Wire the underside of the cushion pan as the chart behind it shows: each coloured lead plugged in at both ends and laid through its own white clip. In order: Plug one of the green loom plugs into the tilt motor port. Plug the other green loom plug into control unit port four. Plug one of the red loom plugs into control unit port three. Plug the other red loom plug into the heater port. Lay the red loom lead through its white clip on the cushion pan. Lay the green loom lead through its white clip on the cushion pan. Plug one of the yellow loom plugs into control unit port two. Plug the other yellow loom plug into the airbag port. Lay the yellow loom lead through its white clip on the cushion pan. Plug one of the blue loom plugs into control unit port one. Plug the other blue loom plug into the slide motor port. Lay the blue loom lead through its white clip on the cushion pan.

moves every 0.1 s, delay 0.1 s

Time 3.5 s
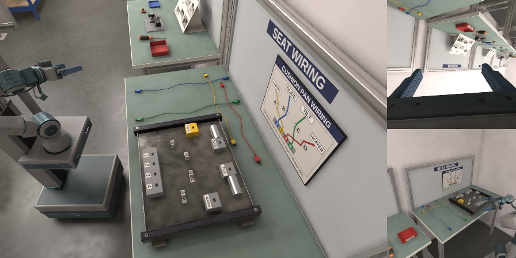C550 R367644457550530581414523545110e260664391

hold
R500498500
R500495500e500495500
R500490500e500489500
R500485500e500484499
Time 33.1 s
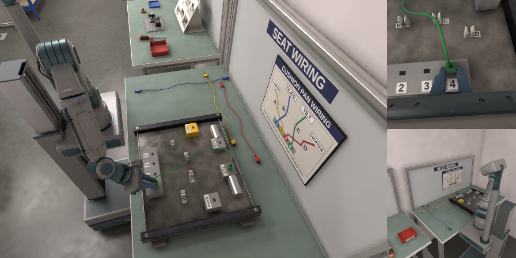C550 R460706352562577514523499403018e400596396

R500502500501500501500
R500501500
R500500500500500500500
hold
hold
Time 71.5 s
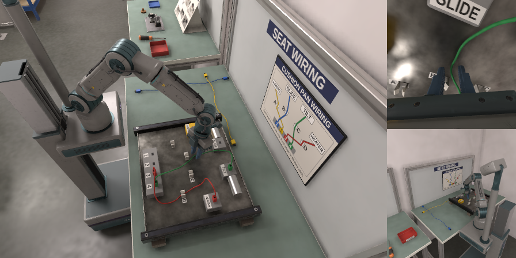C550 R500715390482597486563500422024e440609418

R499503500
R500501500500500500476
R500500500
hold
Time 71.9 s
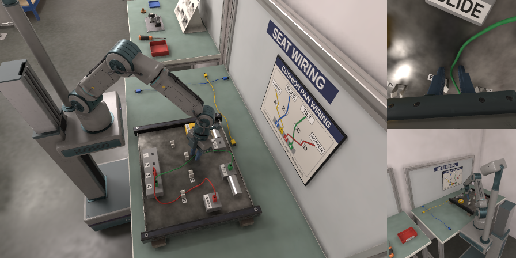C550 R499716390483597486563500422015e440610418

hold
hold
hold
R501488501502502496500
R502478500504505491500
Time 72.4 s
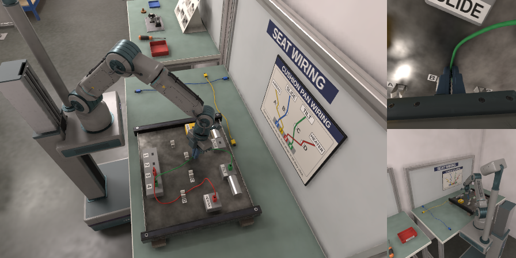C550 R500715390484598487562499421003e439608418

R503478492506507488500
R503486483508508486500
R505493474509509485500
R504496470510510484500
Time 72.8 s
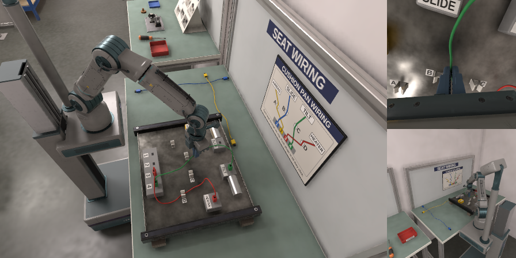C550 R501708386500600497554497416003e432604414

R504499469511510484500
R504501470510509485500
R502504476506506490500
R501506484503503495500
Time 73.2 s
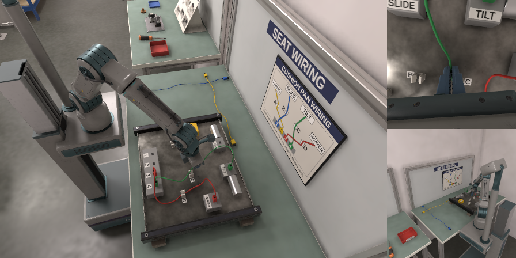C550 R502708373522597509541499409003e424604402

R501505493
hold
R500500499
hold
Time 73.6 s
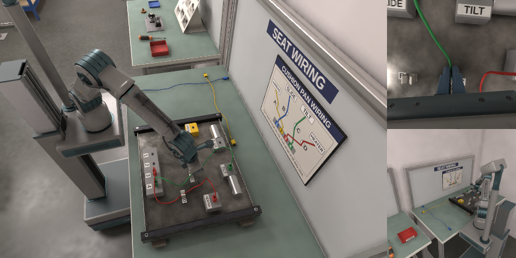C550 R503710370524596511540500408003e423606398

hold
R500500500500503500500
R500500499500507501500
R501501499500509501500
R501501499500509500500
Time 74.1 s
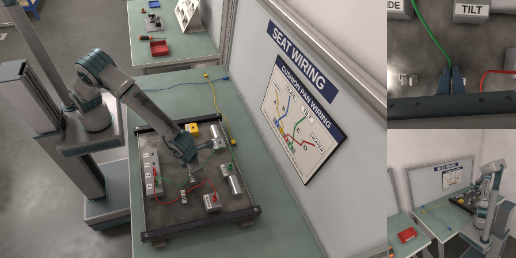C550 R503710370524596509536500407003e423606399

R500501499500508500500
R500500499500508500500
R500501499500508500500
R500501499500508500500
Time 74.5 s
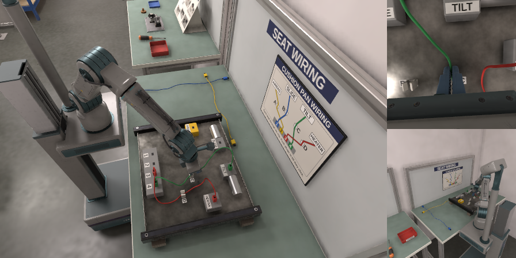C550 R503710369525597506524500403003e424605400

R500501499500509500500
R501501499499509500500
R500501500499508500500
R500500500500508500500
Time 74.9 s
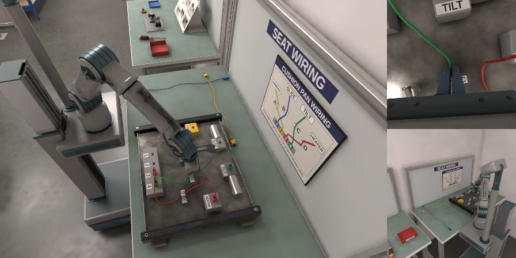C550 R503711368526597503511500401003e425605403

R500501499500508500500
R500502499500508500500
R500506500500505500500
R499510500
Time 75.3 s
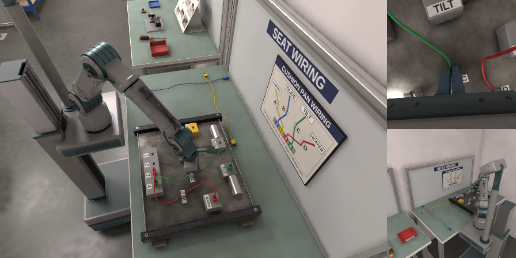C550 R503711368526597500499500400003e426604405

R500513500500501500500
R500512501500499500500
R500508503500490501500
R500503505500480502500
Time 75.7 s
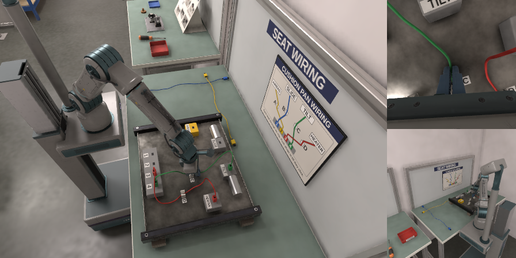C550 R503716369526597499498500400003e428606404

R500500507500471503500
R499499509499465503500e496507483
R498499510499463503500e496507484
R496499510499464503500
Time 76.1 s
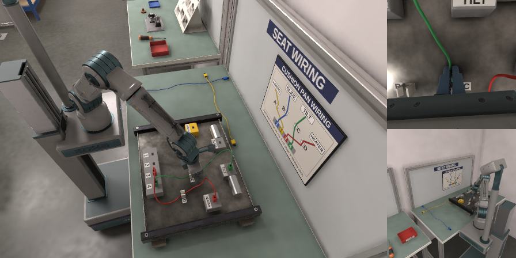C550 R503717371521598508537500407003e427608398

R496500509498468503500
R496500507498475502517
R498500504499485501500
hold
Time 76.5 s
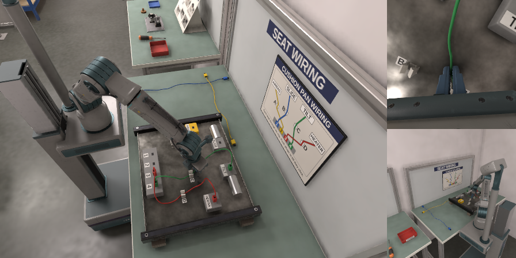C550 R501717375511599513576500435020e427611394

R500500500
hold
hold
hold
R505486496500500500524
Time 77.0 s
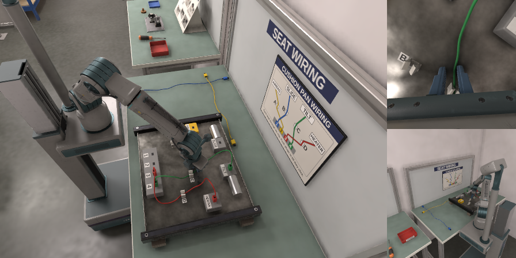C550 R501717375511599513578500437020e427611394

R510472495
R519467503497499501500
R526473515494497501500
R531484527487494503500
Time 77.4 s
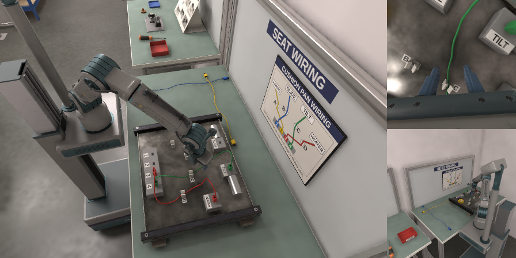C550 R507706375510599511578499438044e427609397

R532493533480491504500
R533498537476488506500
R533499538476488507497
R532500537476489508500
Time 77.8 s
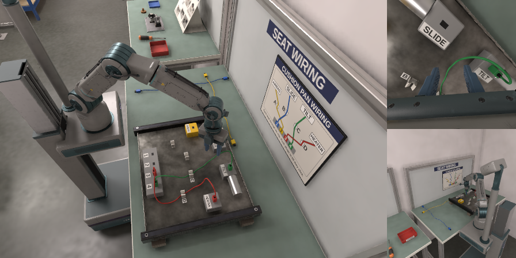C550 R520703390504599483587489451044e438609413

R532499537476489509500
R532499538476489511500
R532501538476489512500
R531506537476490513500
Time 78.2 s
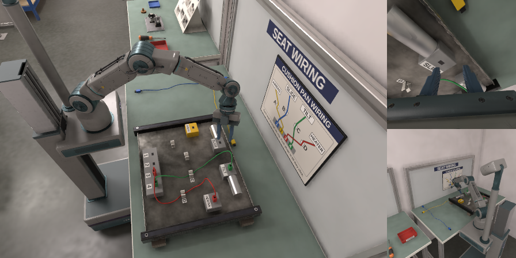C550 R535702407495585447596489473041e456624438

R530512535477491513500
R525521530482493511500
R519528523487495509500
R510529513492497505500
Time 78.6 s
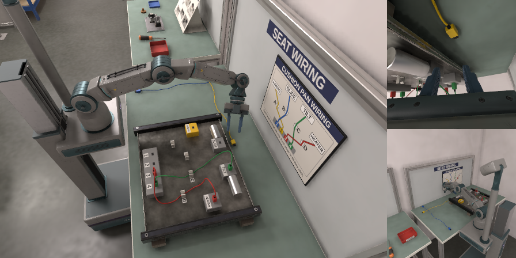C550 R545708420489568428599498484041e465645451

R505527506
R501515500
R500506499
hold
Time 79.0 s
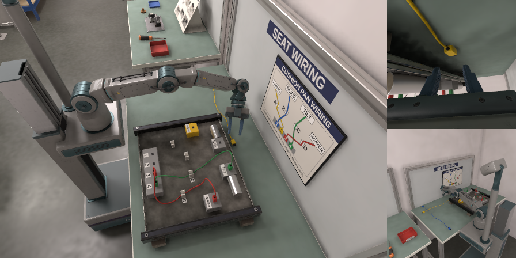C550 R547717422489564424599500485041e469661455

hold
R500509495504501500496
R499517491508502499500
R499521490509503499500
R499519494507502499500
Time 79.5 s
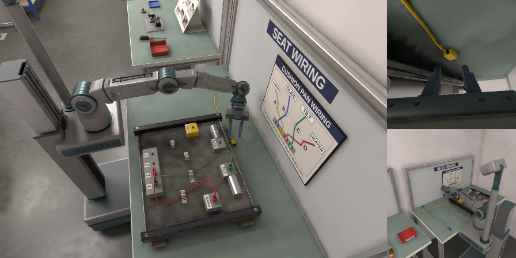C550 R547720420488568428599500484037e469661453

R499516497504501499500
R499511499
R500507500
R500505500
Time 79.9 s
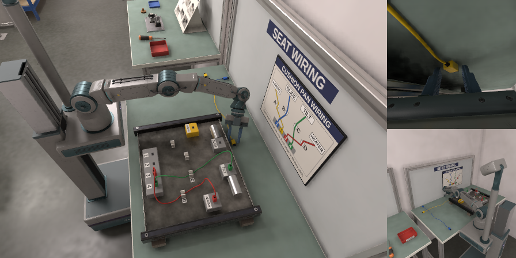C550 R547727418488573433598500482037e470663450

R500503500
hold
hold
R499502500500500500463
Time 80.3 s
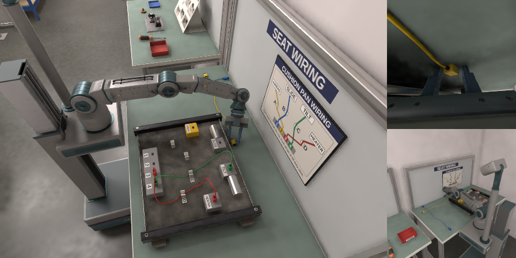C550 R547728419488573433598500482037e470663450

hold
R500502500
hold
hold
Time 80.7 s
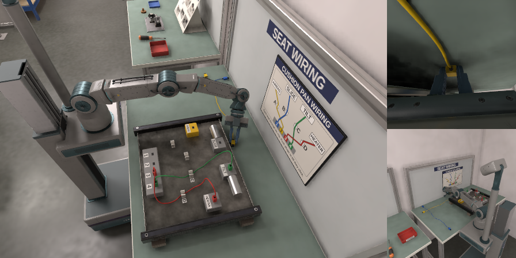C550 R547728419488573433598500482018e470663450

hold
R500485500
R499467500501500501500
R494448499505500503500
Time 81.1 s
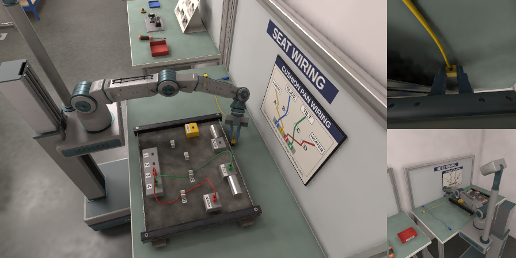C550 R547724419488573433598500482018e469662450

R488441499510501506500
R482440501517503509500
R476446505523504510500
R469460509525505507500
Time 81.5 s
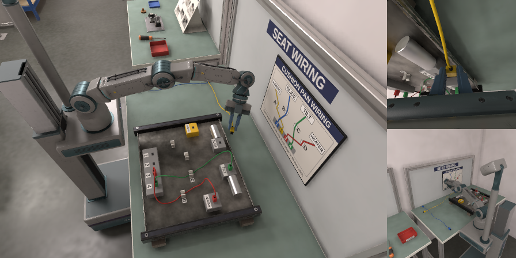C550 R541700419479582447597513481018e466647446

R463474513524506504500e475447469
R458486516523507501500e467443467
R457492514523508498500
R456489503524510495500
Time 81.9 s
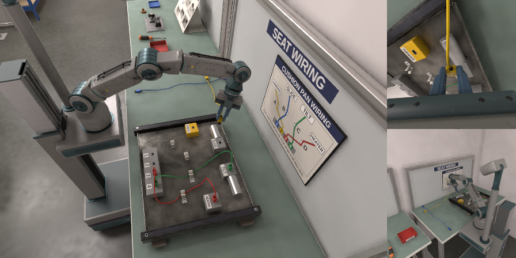C550 R525691424473594479595523480018e457626434

R457483491525512493500
R459484482524514491500
R462489478522515489500
R464493476521517487500
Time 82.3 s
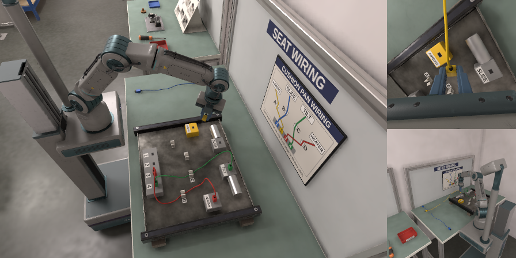C550 R506685419486597520593519470018e431602415

R464495474519519486500
R464497472517520486500
R465499472515522485500
R465501471513525485500
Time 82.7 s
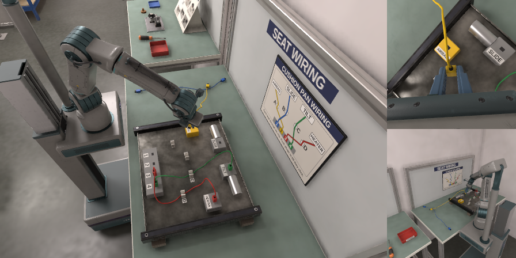C550 R493683409511590542586512451018e413594409

R464502469511527485500
R463505467509529485500
R461508464507531486500
R458512461504533487500
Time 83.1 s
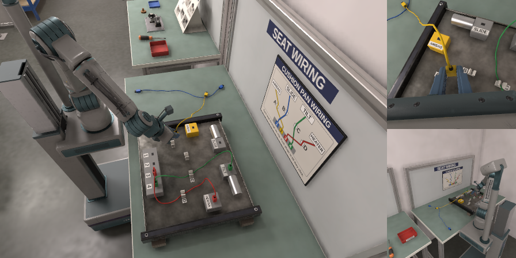C550 R475686394553575541557504418018e390586411

R456516460502532489500
R458519463500524493500
R464521469499515497500
R477523481
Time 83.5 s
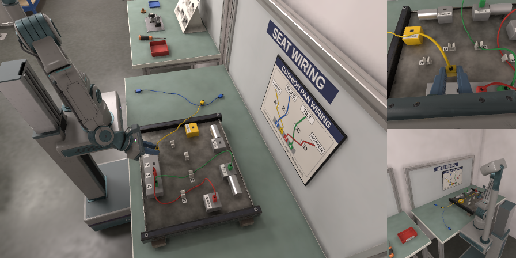C550 R460692380572567520526500404018e383585412

R489521492500502500500
R497513498
R500505500
hold
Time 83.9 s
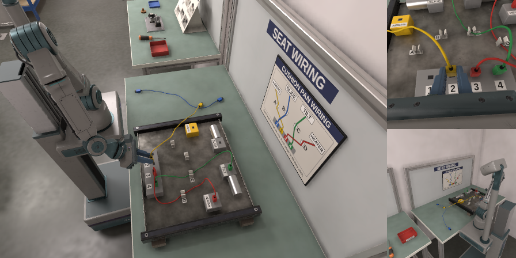C550 R455699376573567517523500403018e382588405

hold
R501505501
R502511501
R503511501
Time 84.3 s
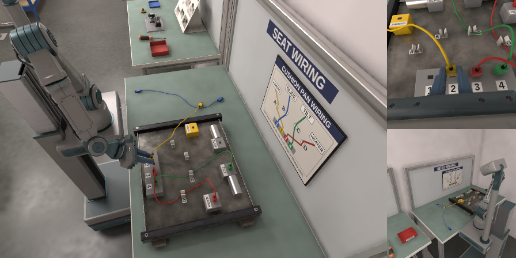C550 R456701376572567517523500403018e382588404

R503508501
R501506501
R500507501
R501509500500500501500
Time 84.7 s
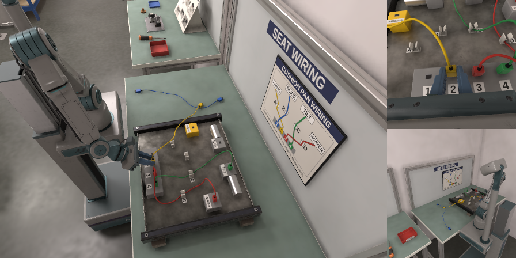C550 R456704376573566517523500403018e383590400

R501509500
R501510500499500502500
R501510500499500503500
hold
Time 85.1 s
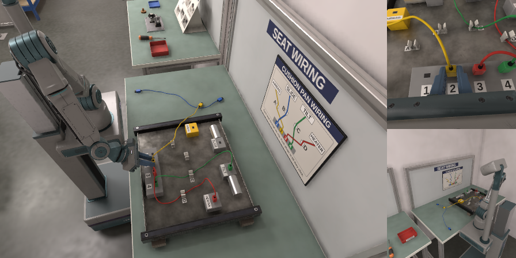C550 R456706376573567517523499403018e383591398

hold
R501505500500501502500
R501502500500501501500
R501500500
R500499500501500500500
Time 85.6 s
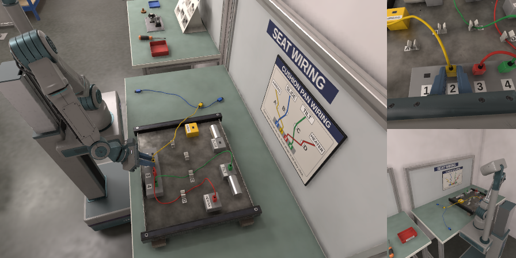C550 R456706376573567517523499403018e383591399

hold
hold
hold
R500499501500500500518
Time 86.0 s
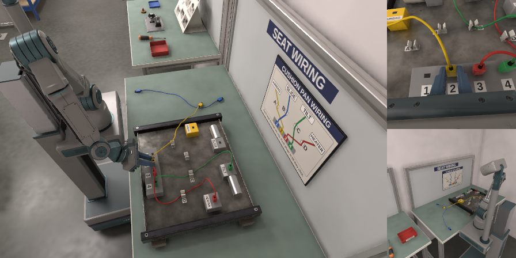C550 R456706376572567517523500403018e383591399

hold
hold
hold
R498499499
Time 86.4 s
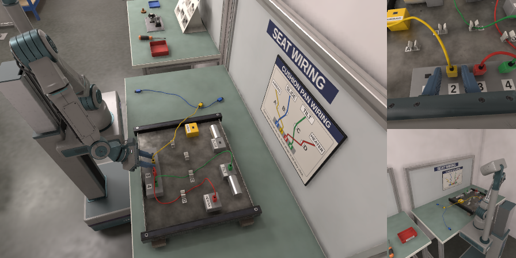C550 R456705377572567517523500403036e383591399

R489491497
R479483496
R475480505
R478484518500498499500
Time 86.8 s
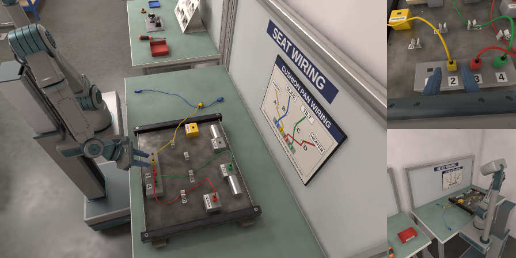C550 R450701376572567517523500403036e381588403

R486491538502492499500
R492498556505485500506
R497503567507475502500
R498506569508466504500e508504490
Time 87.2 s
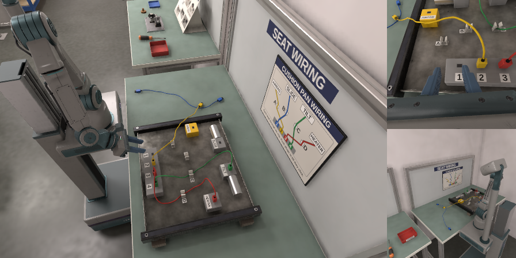C550 R445698394569566530537504407042e380584414

R498508566507460508500e513506485
R498508561504459511500
R501509558500460514500
R504508553496461515500
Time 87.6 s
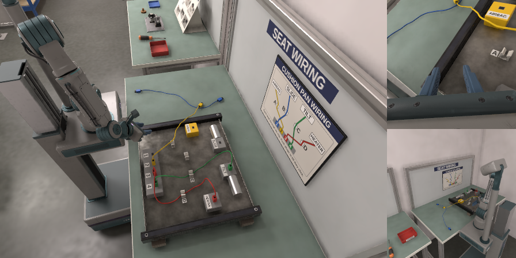C550 R443701421532569565579518442042e386586411

R507508545492464515500
R510507539489468514500
R513507535487472512500
R517506531485474511500
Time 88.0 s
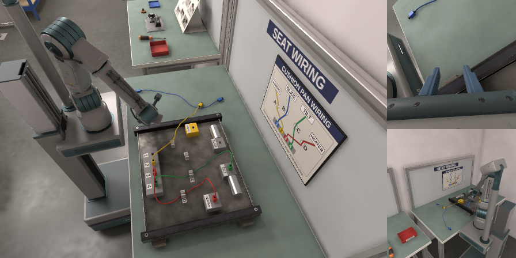C550 R447704440483579559593533483042e401589412

R520506528483476510500
R523506526480478508500
R527506524478480506500
R530505523476481504500
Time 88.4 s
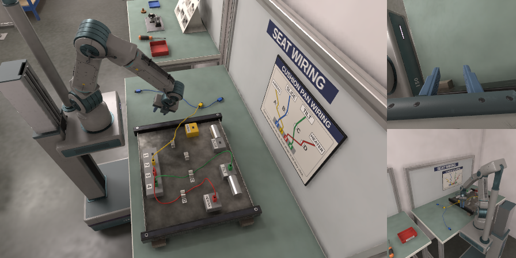C550 R456707451456586525590544505042e419594419

R534505523474483501500
R536505524472485498500
R539505525470488494500
R542505526468490490500
